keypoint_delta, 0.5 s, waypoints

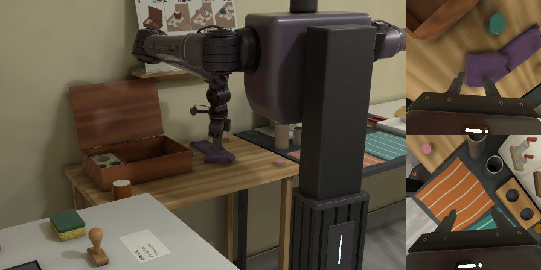R 518 463 1739, -21 98 1, 7 0 100, 81. L 46 565 1612, -2 98 18, 21 -17 96, 45. Camera 1426, 0 30 95, 100 1 0

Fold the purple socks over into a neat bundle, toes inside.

R500500500 L501539501501500501500500501
